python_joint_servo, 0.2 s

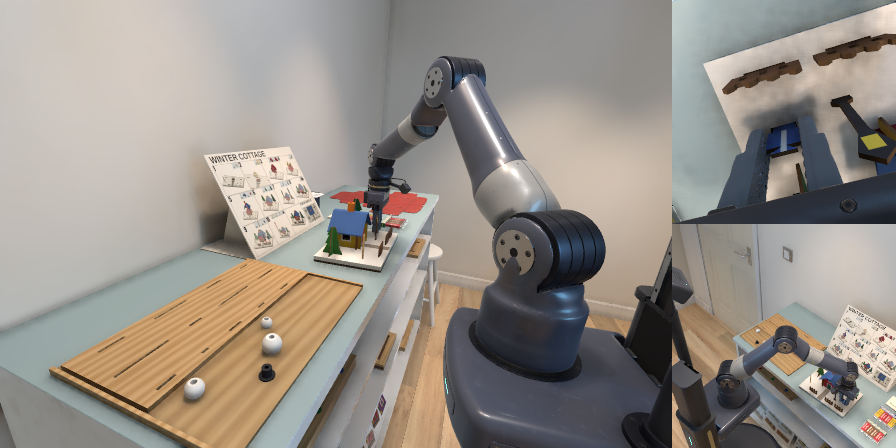R joints 56 51 64 0 65 -52, 376 -460 42, 0 0 -100, 5 100 0, 25. Torso joints 490. Base. Camera 244 523 356, 25 -92 -30, -96 -27 3
arm.servo_j([0.969, 0.896, 1.114, -0.001, 1.130, -0.916])
arm.gripper.move(0.025)
torso.move(0.490)
base.move(0.000, 0.000, 0.000)

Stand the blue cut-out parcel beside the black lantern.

arm.servo_j([0.968, 0.905, 1.119, -0.001, 1.117, -0.915])
arm.gripper.move(0.000)
